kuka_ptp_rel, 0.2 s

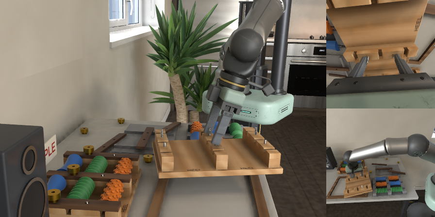R joints -47 57 -38 63 16 62 65, 669 267 125, 20 -22 -95, 73 68 -1, 70. Torso joints 478. Base. Camera 1411 676 409, -77 -58 -26, -61 80 2

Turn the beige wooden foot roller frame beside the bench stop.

PTP_REL {A1 -0.70, A2 0.62, A3 -1.38, A4 0.20, A5 0.51, A6 1.20, A7 5.27}
GRIP(60.2)
